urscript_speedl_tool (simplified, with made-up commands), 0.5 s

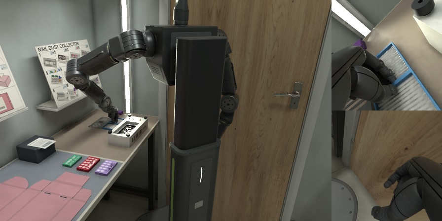R 215 875 1267, -13 97 -22, -7 22 97, 22, tips 12 15 104, 13 64 105, 5 37 62, -9 34 55, -18 33 49. L -306 625 1393, 0 100 0, -28 0 -96, 1, tips 13 -32 104, 20 -46 106, 5 -47 105, -8 -34 51, -18 -33 46. Base. Camera 1400, 1 36 93, 100 -2 0

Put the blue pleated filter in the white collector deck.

right: speedl(in_tool([0.000, 0.000, 0.000, 0.00, 0.00, 0.00]), a=5)
right: rq_move(184)
right: set_thumb([0.000, 0.000, 0.000])
right: set_index([0.000, 0.000, 0.000])
right: set_middle([0.000, 0.000, 0.000])
right: set_ring([0.000, 0.000, 0.000])
right: set_little([0.000, 0.000, 0.000])
left: speedl(in_tool([0.007, 0.008, -0.119, 0.02, -0.03, 0.00]), a=5)
left: rq_move(255)
left: set_thumb([0.000, 0.000, 0.000])
left: set_index([0.000, 0.000, 0.000])
left: set_middle([0.000, 0.000, 0.000])
left: set_ring([-0.002, -0.002, -0.003])
left: set_little([0.000, -0.002, -0.003])
set_base([0.000, 0.000, 0.000])
